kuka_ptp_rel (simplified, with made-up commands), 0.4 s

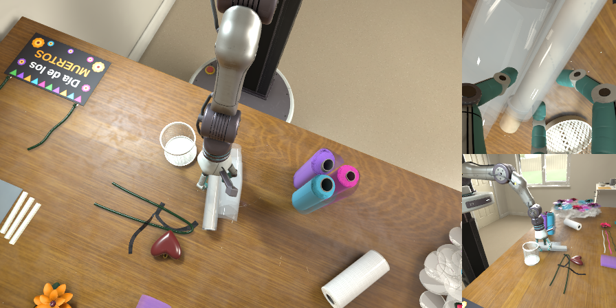R joints -8 85 67 17 82, 535 71 25, 20 3 -98, 28 -96 3, 41, tips 0 -30 124, 22 13 122, -22 13 123. Torso joints 734. Camera 721 132 774, -33 -5 -94, -37 92 8

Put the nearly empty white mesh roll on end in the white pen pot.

PTP_REL {A1 0.05, A2 -12.85, A3 15.15, A4 -5.98, A5 -3.66}
GRIP(26.0)
